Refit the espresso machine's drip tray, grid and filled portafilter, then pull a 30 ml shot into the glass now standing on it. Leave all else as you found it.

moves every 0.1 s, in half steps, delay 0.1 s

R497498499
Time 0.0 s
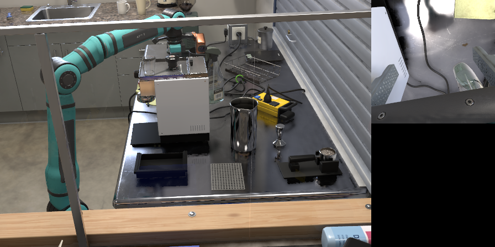C528 R481687720500600500491500600110

B496500501
B487498503
R497496497 B473497506
B460495509
B449494512
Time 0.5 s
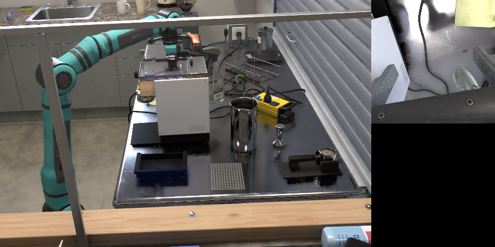C528 R471688720500600500489500599110

B440492515
B435491516
B432491516
B433491516
R499498498 B437492515
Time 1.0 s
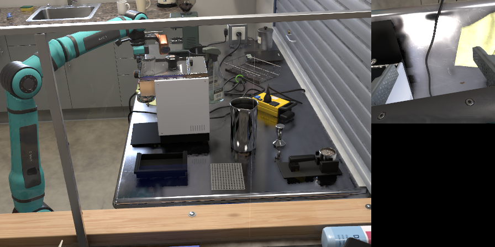C528 R433687719500600500484500599110

B444492514
B453494511
B465495509
B478498505
hold
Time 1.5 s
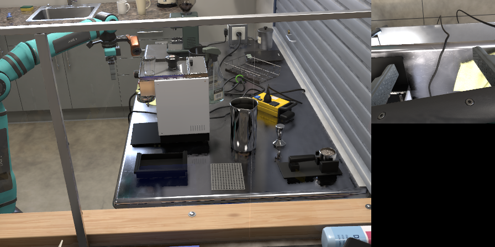C528 R408687717500600500480500598110

hold
hold
hold
hold
hold
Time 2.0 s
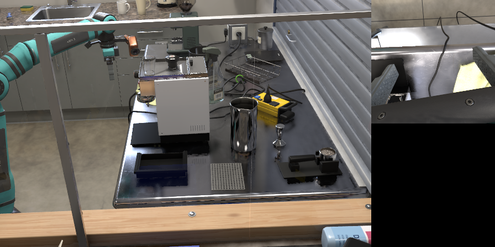C528 R408687717500600500480500598110

hold
R485492446496498495460
R472486395492498490460
R458476349490496491460
R452468332492496494462
R460472332494504502500
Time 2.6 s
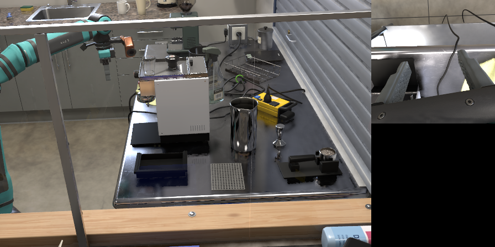C528 R404685702504600497479504598051

R468478331499512504500
R478490330508516504500
R487502329513518500500
R496512330518518498500
R501518332520518497500
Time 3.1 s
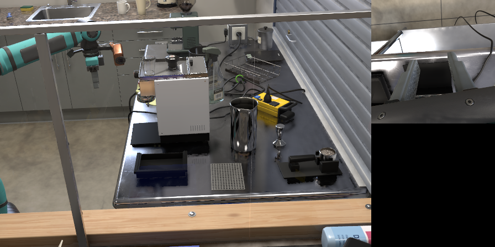C528 R399683669502600500486501599042

R510520335520518497500
R517520337516520498500
R534522342511522500500
R551528349506522506500
R578538367500518513500
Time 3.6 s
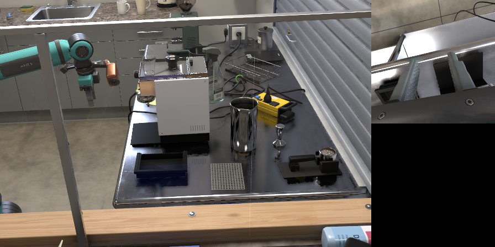C528 R403687638503599512499488599042

R602550386493512517500
R621562403488506519500
R627572409484500520500
R628576411483496519500
R625580410487494517500
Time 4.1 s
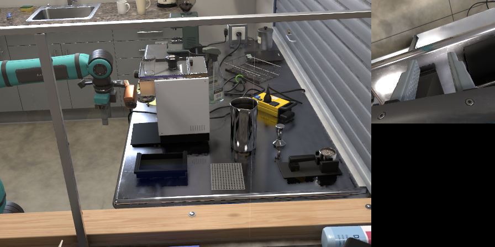C528 R423698617492599507507493600042

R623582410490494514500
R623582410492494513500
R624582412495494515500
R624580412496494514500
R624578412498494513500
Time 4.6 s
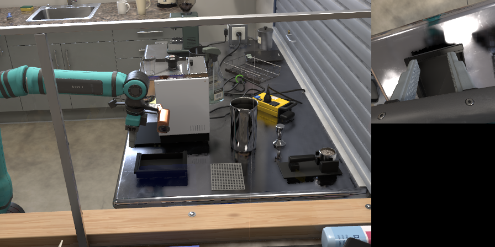C528 R447714600481598501503500600042

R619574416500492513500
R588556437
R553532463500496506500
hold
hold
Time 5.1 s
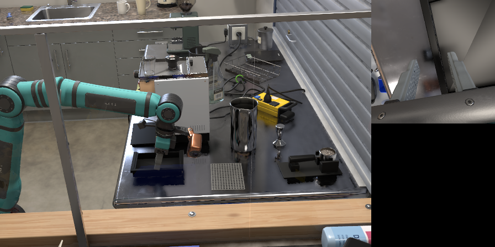C528 R466726587474597500499499600042

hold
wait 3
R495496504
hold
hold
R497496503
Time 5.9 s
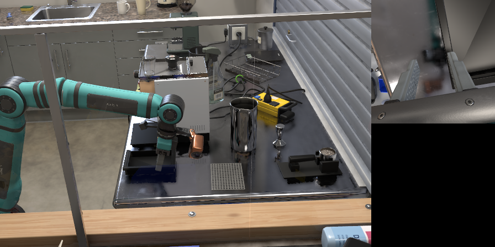C528 R466726587474597500499500600042

hold
hold
R464502519
R434508536
R419520541
R430532535
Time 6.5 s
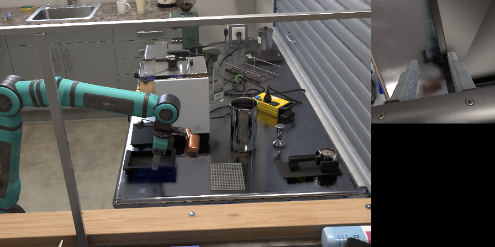C528 R459727591474597500499500600042

R454548520
R474554511
R487544505
hold
hold
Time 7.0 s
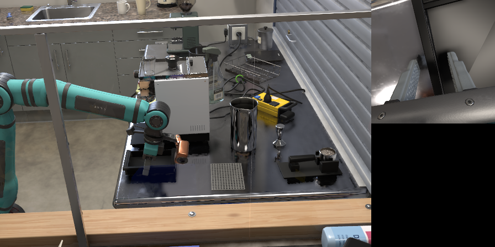C528 R453736593474597500499500600042

hold
hold
R498498501500500500460
R498498501500500500460
R498498501500500500466
hold
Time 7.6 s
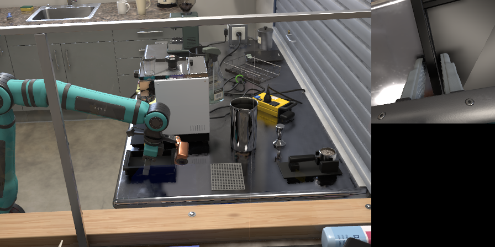C528 R453736593474597500499500600011

hold
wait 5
R498476501
R498454501
R498434501
R498428501
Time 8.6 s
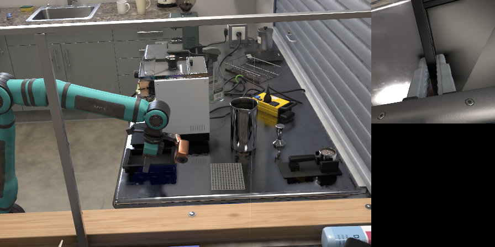C528 R453731593474597500499500600012

R496444501
hold
hold
hold
hold
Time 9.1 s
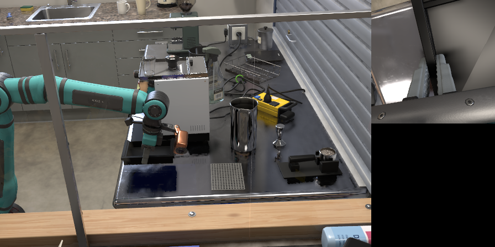C528 R453725593474597500499500600012

R470494534501524491500
R440492565503548484500
R413490596503568480500
R402488606505576479500
R403492610505578483500
R404496612507580489500
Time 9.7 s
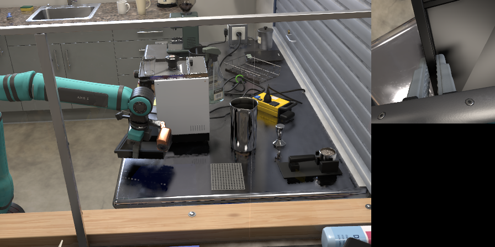C528 R441724607485599508533497594012

R407498615511580494500
R415498621514578497500
R427500630515576501500
R441502635516574503500
R456504640515572505500
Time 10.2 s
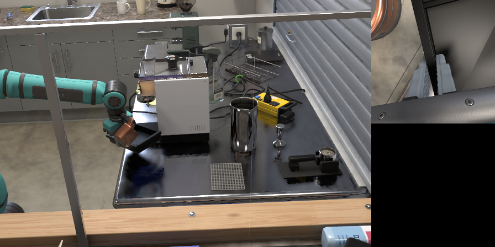C528 R424724630496598519576490564012

R468506645513570506500
R479508647508568512500
R487512644505564515500
R501516629504556518500
R514522607503546516500
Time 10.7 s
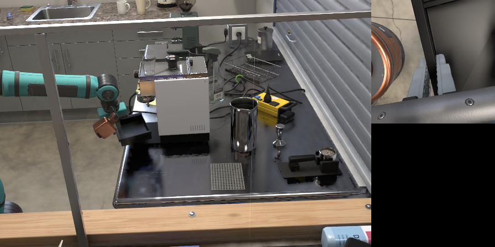C528 R419726657501597525597494522012

R533524571502530512500
R548522540
R553518518
R546514505500502500518
R532508501
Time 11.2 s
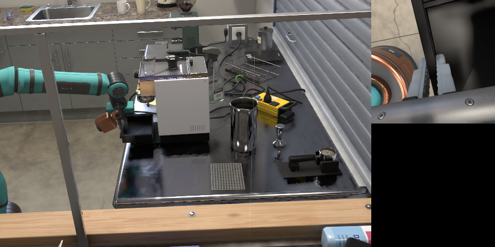C528 R426731669498597526600500505012

hold
hold
R502498499501500496500
R510498499500500483500
R521500499502500470500
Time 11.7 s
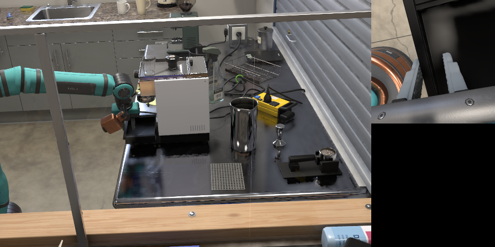C528 R429732670500597526600499505030

R530500500502500470500
R532500501501500478500
R525500500500500489500
hold
hold
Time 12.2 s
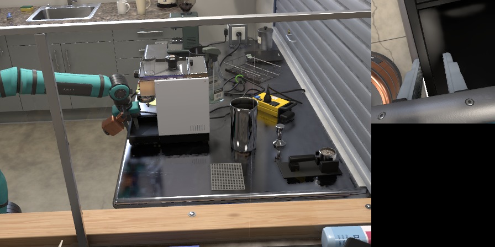C528 R434732670513595527599485505030

hold
R489494498500500489500
R474486498500500481500
R465460497501500478500
R463430492502500480540
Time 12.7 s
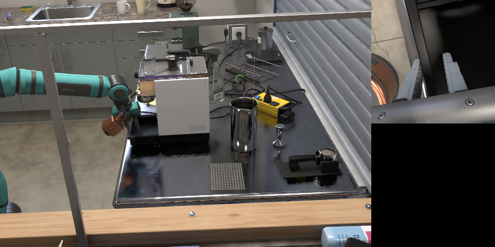C528 R433732670519594527598479505030

R473420465498496484540
R485422433495490485530
R507438394490484482500
R533452365486480479500
R558466352482476479500
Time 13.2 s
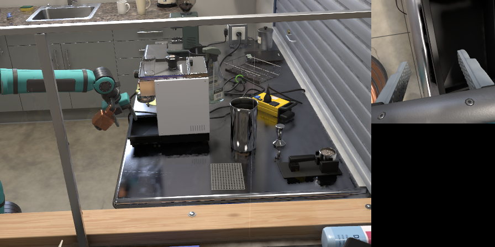C528 R430718659528592526594468510070

R579478350481474481500
R597484358479470482500
R612486367477464483500
R627486377472456480500
R636488387467450480500
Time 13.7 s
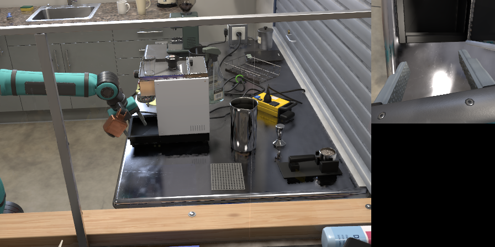C528 R446714632535591521585459533072

R644498397465448478500
R647508404464446481500
R650518409464446483500
R651524411465444485500
R652530415465442485500
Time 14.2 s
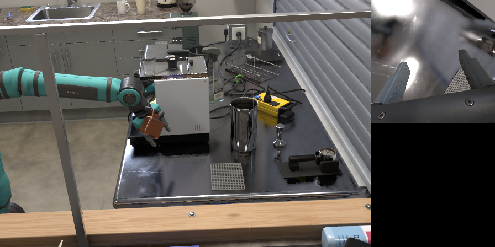C528 R474715613540591514562462569072

R651534417465442485500
R653540421464440487500
R654542427464440487500
R656546431464440487500
R656548437466442487500
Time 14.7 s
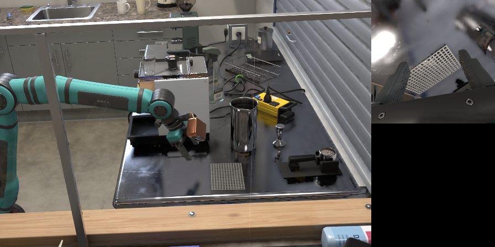C528 R504722597543590509526478594072

R655550439466442487500
R648548444466446488500
R609536460474460492500
R562520478485476495500
hold
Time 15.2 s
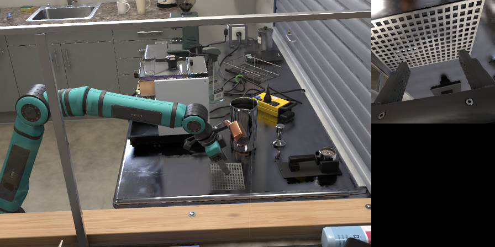C528 R531731587546589506490498599072

hold
hold
hold
hold
hold
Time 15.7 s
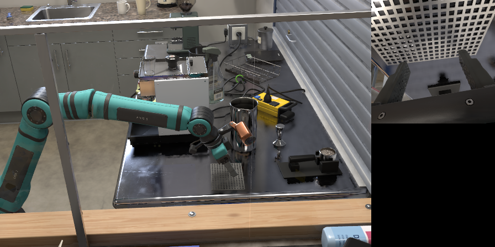C528 R533732586547588506487500599072

R498512501
R498526501
R498540501500502500500
R498542501
R498530501
R494514502
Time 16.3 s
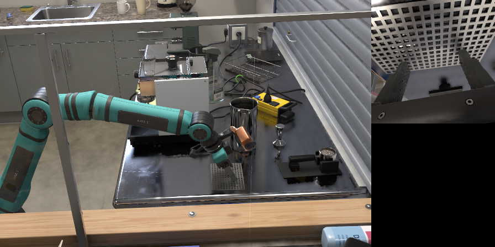C528 R533737586547588506488500599072

R472510510
R445510519499500504500
R421510528
R411510531
R407510531499498504500
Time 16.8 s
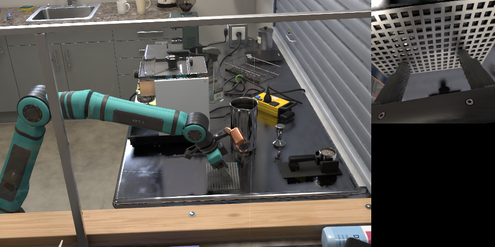C528 R526737588547588506488500599072

R407510531500498506500
R405510531
R407510531
R405510531500500506500
R405510531
